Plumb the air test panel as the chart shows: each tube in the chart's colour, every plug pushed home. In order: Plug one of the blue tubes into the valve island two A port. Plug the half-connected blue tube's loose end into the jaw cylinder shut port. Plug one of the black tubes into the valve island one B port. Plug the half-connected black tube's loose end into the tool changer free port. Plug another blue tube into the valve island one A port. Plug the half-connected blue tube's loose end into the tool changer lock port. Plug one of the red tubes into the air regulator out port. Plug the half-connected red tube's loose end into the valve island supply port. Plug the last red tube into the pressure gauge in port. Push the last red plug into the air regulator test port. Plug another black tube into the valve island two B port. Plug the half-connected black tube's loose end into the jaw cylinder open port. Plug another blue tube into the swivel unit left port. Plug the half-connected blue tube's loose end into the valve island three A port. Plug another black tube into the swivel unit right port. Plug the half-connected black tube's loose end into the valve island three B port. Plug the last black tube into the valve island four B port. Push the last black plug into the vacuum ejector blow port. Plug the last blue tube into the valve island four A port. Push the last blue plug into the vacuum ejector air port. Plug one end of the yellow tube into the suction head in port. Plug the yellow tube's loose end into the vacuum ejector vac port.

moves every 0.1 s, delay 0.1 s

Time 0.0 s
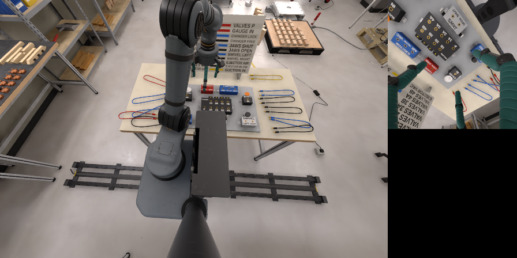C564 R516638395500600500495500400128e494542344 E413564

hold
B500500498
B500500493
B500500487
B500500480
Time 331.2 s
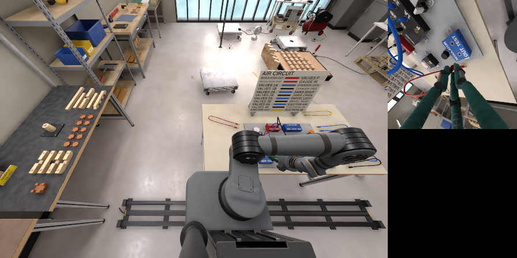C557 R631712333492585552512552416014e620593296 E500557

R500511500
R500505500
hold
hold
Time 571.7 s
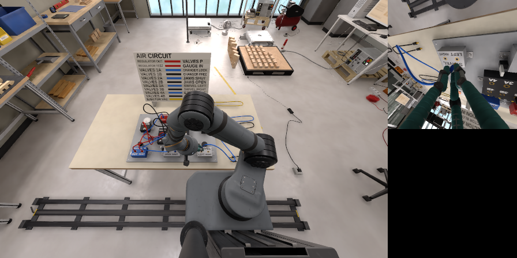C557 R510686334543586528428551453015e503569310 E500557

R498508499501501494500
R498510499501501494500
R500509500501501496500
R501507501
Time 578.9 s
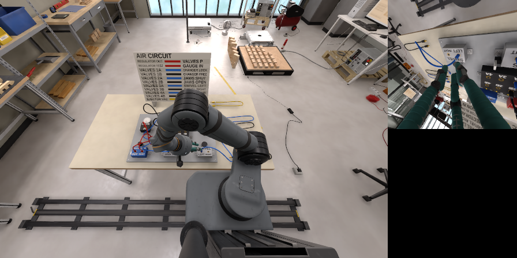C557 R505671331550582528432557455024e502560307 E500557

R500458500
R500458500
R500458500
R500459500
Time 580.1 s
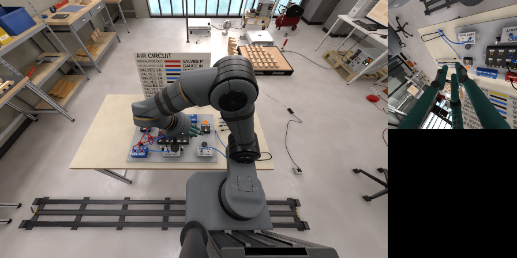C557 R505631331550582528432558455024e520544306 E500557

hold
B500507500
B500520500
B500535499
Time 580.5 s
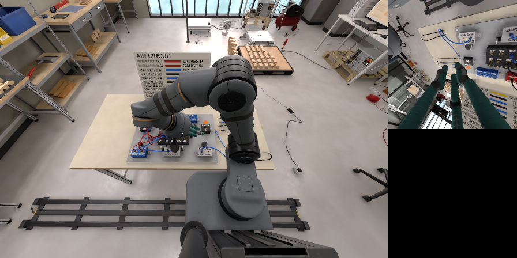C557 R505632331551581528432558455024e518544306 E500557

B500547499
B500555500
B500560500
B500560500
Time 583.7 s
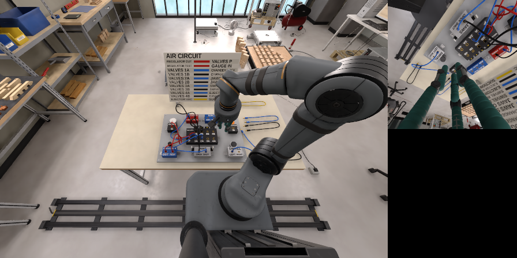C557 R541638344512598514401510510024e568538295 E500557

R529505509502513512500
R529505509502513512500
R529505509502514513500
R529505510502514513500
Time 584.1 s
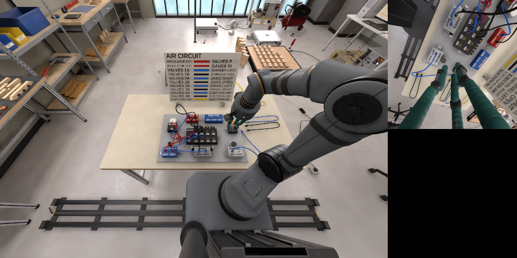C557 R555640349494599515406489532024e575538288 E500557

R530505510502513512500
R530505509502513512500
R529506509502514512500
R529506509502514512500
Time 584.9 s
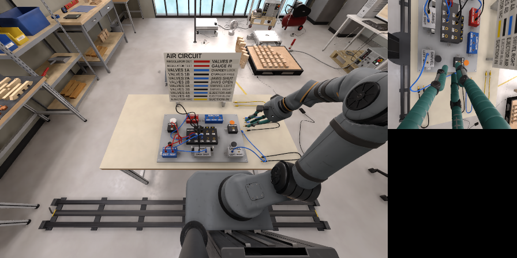C557 R581645357466590527437456564024e591543294 E500557

R529506509502514512500
R529506509502514512500
R529506508502514512500
R529506508501514512500
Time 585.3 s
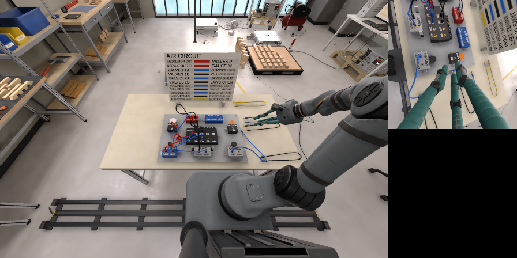C557 R592648360457583536458446573024e600547297 E500557

R529507508501513512500
R529508508502513512500
R527510507502513511500
R524514506502512509500
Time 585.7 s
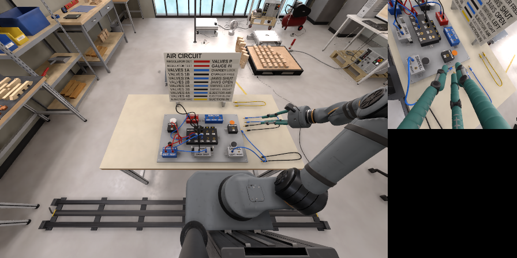C557 R606651364450572548487439578024e616556299 E500557

R517522505501509507500e522523503
R511530503501506505500e520525505
R506535501e517526508
R503537500500502500500
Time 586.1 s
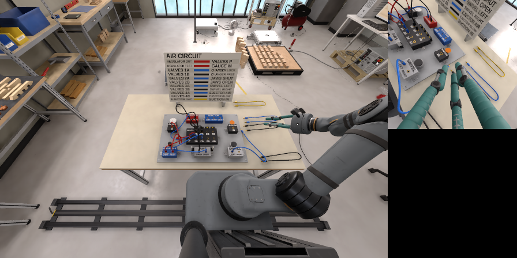C557 R612660366449566554502438578024e624565301 E500557

R500532500
R499526500
R499517500
R500510500
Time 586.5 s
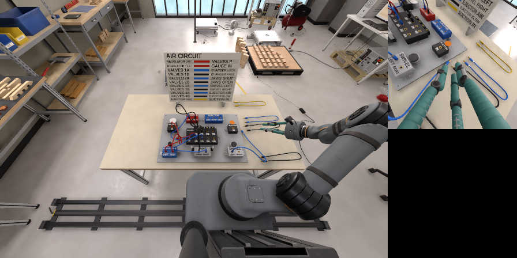C557 R613674366449566555503437578024e629574305 E500557

R500504500
hold
hold
R498503501500500500494
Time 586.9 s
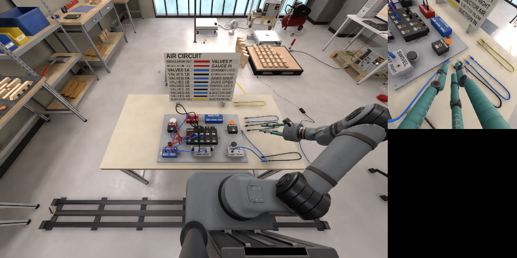C557 R613677366449566555503437578024e630576306 E500557

R496506502
R494511503499501500500
R492514504499502500500
R489517505499502500500
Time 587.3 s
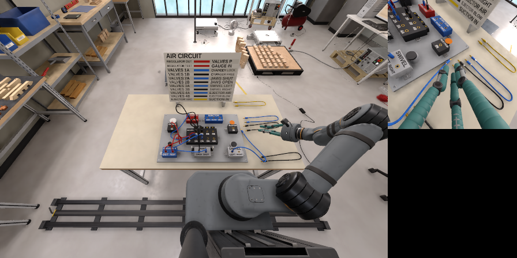C557 R612679367450567555504438578018e629578307 E500557

R489518505499502500500
R489518506499502500500
R489518505499503500500
R489518505
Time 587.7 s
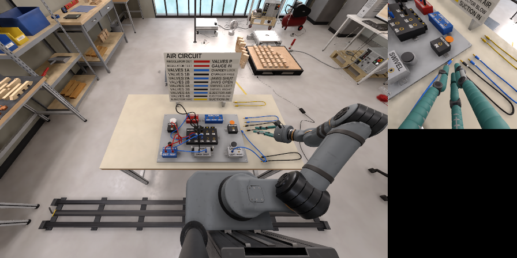C557 R607687369451567556506439579018e628583312 E500557

R489517505500502499500
R489518506499502499500
R489518505499503500500
R490517505
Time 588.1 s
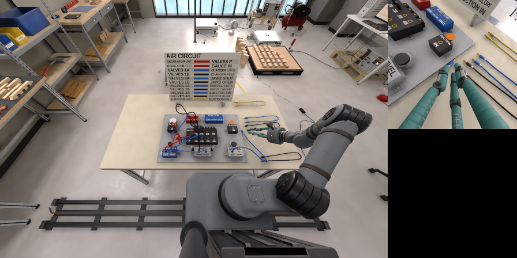C557 R602695372453568556508440579018e626588317 E500557

R491517503499502500500
R493516501
R494515500
R496513499
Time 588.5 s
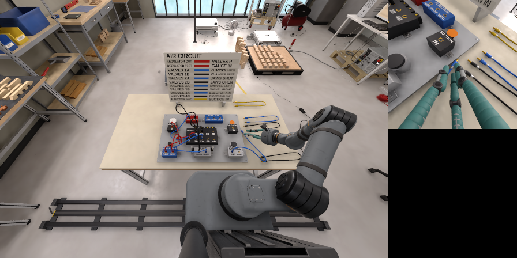C557 R598702373454568557511441580018e625594321 E500557

R498510498
R500507499
R500504499
hold
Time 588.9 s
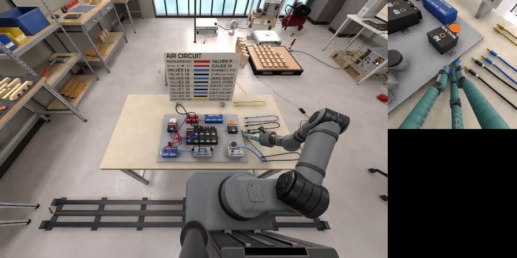C557 R597707373454568557511441580018e625599322 E500557

R499501500
hold
hold
R499501500500500500482
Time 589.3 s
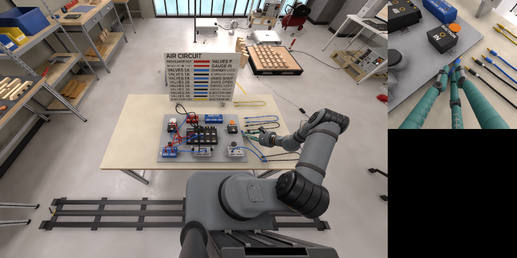C557 R597707373455568557511441580018e625599322 E500557

hold
hold
hold
hold
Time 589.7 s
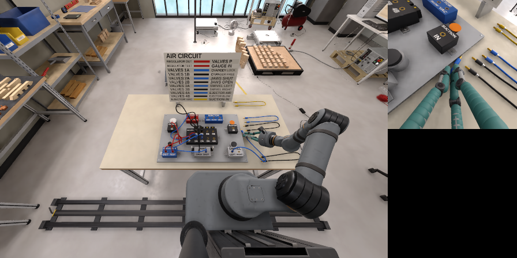C557 R597707372455568557511441580009e625599322 E500557

hold
hold
hold
hold
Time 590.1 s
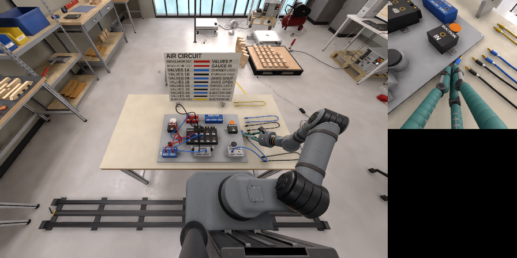C557 R597707372455568557511441580007e625599322 E500557

hold
hold
hold
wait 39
R500498500
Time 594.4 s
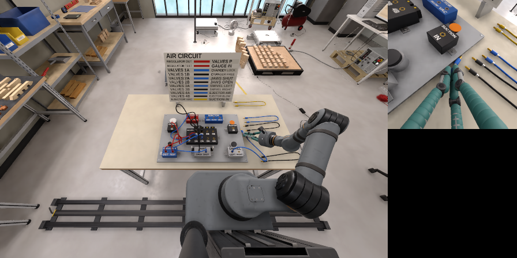C557 R597707372455568557511441580007e625599322 E500557

R501496501
R501494501
R501494501
R501494501
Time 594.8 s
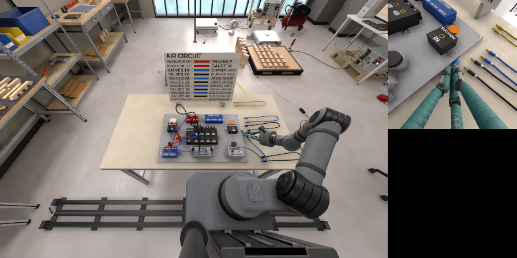C557 R597705373455568557511441580007e624597321 E500557

R501495501
R501497500
hold
hold
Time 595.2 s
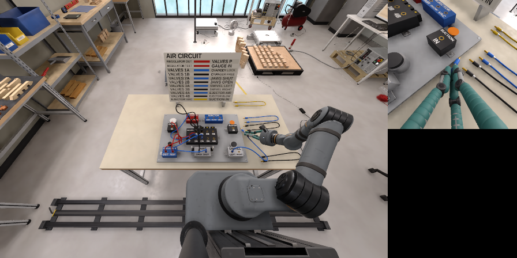C557 R597704373455568557511441580007e624595321 E500557

hold
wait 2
R500496500
R500491500e497493495
R499484500
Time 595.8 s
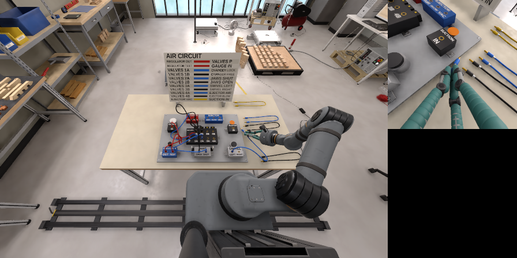C557 R597703373455568557511441580007e624595321 E500557

R499477500
R499471500
R499467499
R500466498
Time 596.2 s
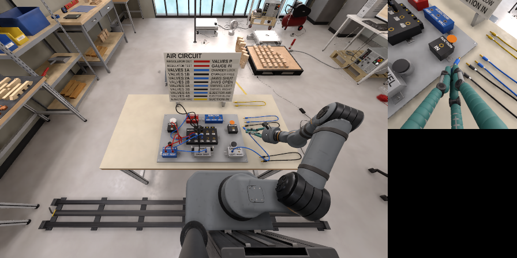C557 R597694373455569557511441580007e622586318 E500557

R502468497
R508475494
R515481489
R523489483
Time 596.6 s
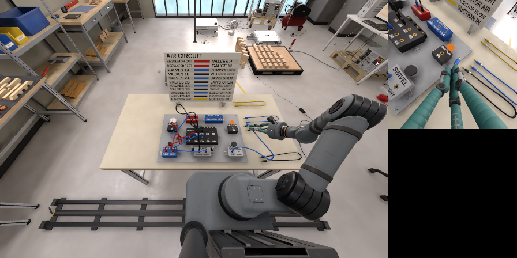C557 R599680371455569557511441580007e620574313 E500557

R529496479
R527504481
R523510484
R515518490
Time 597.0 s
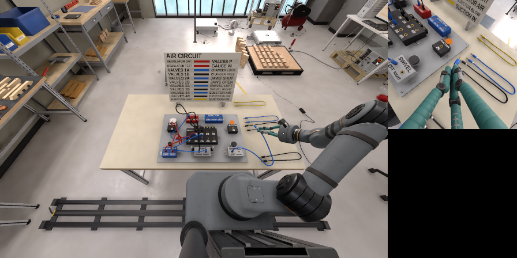C557 R611679362454568557511441580007e629575304 E500557

R508524494
R503528498
R502530499
R501530500
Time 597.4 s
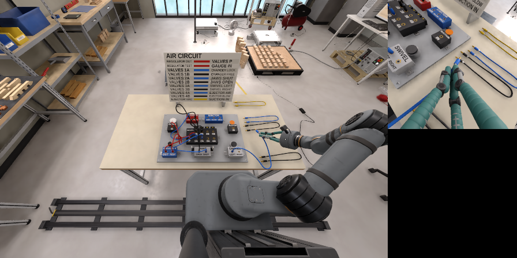C557 R614687360454568557511441580007e633582304 E500557

R500529500
R500527500
R500523500
R500517500
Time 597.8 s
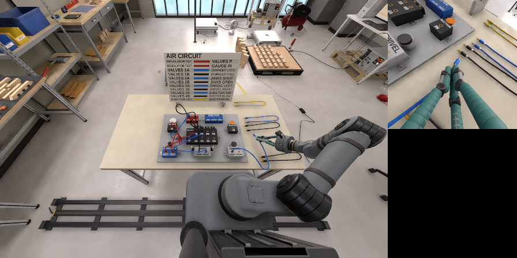C557 R614700360454568557511441580007e636593307 E500557

R500512499
R500507499
R500504500
hold
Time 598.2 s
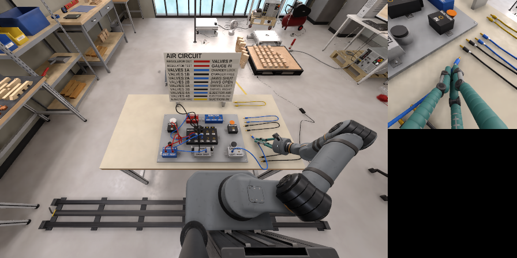C557 R614706360454568557511440580007e637599308 E500557

R500501500500500500517
hold
hold
hold
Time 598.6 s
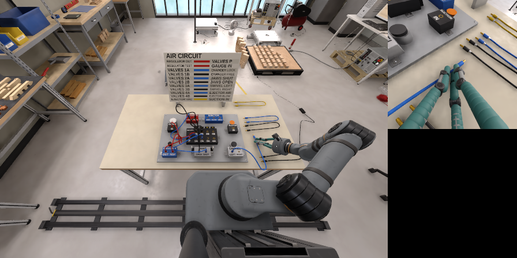C557 R614707360455568557511440580015e637599308 E500557

hold
hold
R500500500
R501498501
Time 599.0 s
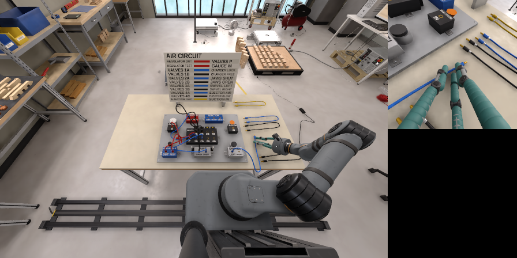C557 R614707360455568557511440580024e637599308 E500557

R502495501
R503491502501500499500
R503488503502500498500
R504487505504499496500
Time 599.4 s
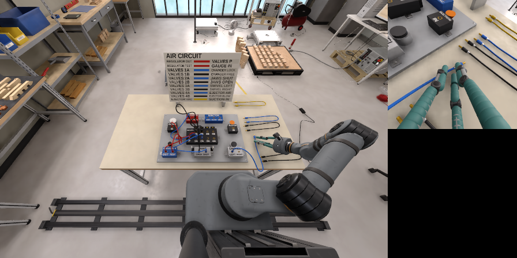C557 R615704360455568558510440579024e636596307 E500557

R505488507507499494500
R505490509510499491500
R506492510512499489500
R506493510513498488500e499503498
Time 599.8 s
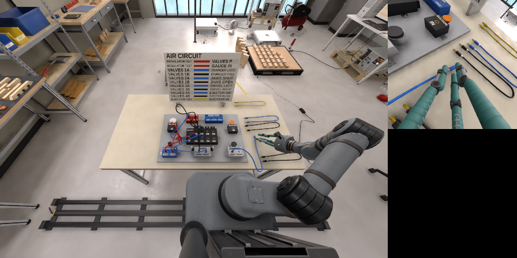C557 R617699363461566564504432573024e635593306 E500557

R506494510513498488500e501505500
R506495510512499489500e501505501
R505496508510499491500e502505502
R504497505507500494500e503505502
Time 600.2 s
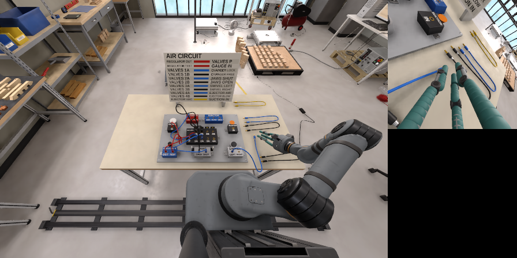C557 R619697368470559575489420559024e635595306 E500557

R502498504505500496500e502504502
hold
hold
hold
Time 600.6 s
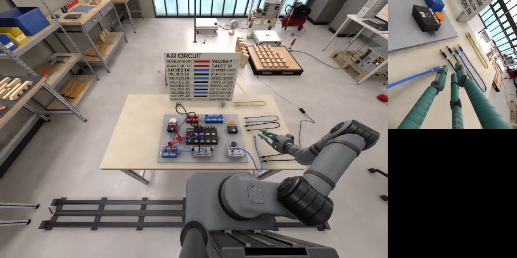C557 R620696369474555579483417553024e636596306 E500557

R499501499500502501500
R498502499499505503500
R496503499499509505500
R494504498499513507500
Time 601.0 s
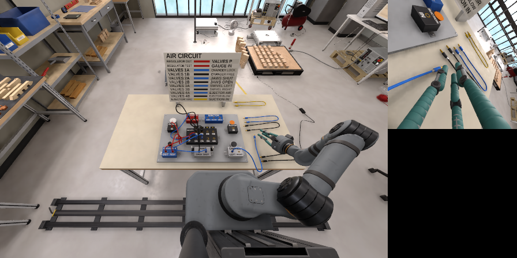C557 R620696369476555580489417554024e635597307 E500557

R494505497498515508500
R494506497498516508500
R493506497498516508500
R494506497498516508500
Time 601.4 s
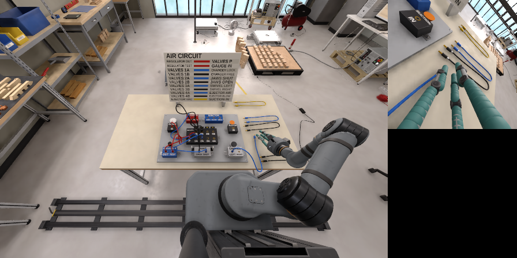C557 R617699368488555583511418556024e630600313 E500557

R495507497498515507500
R495509498499512506500
R496512499499508504500
R496514499
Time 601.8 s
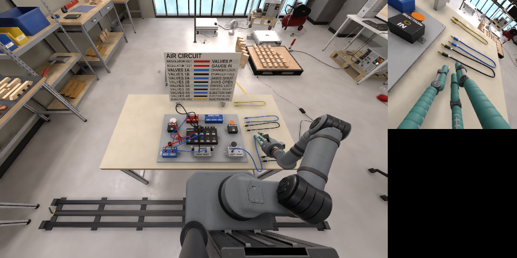C557 R615701367499556583529421554024e626603318 E500557

R497512499500501501500
R498510500
R499507500
R499504500
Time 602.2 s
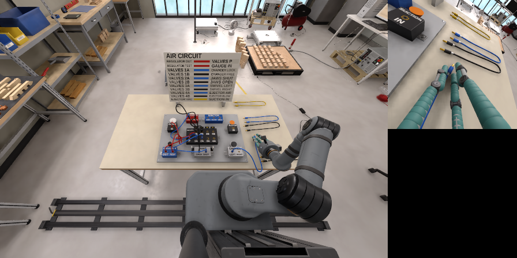C557 R614707367500556583533422553024e625609320 E500557

hold
hold
R498502501
R498502501499499500476
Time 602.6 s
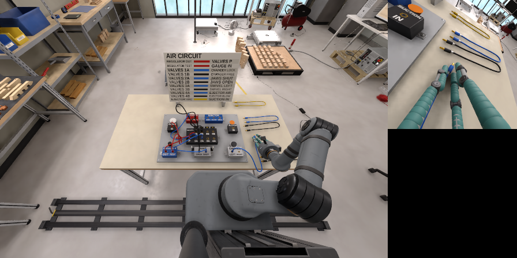C557 R614707366501556583532422553023e625610320 E500557

hold
hold
hold
hold
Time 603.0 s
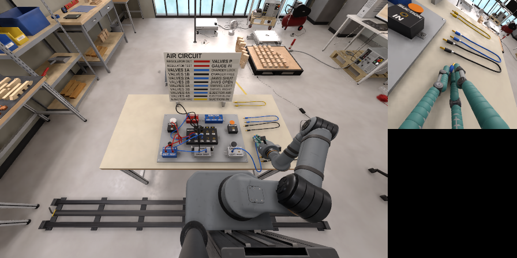C557 R614707366501557582532422554016e625609320 E500557

hold
hold
hold
hold
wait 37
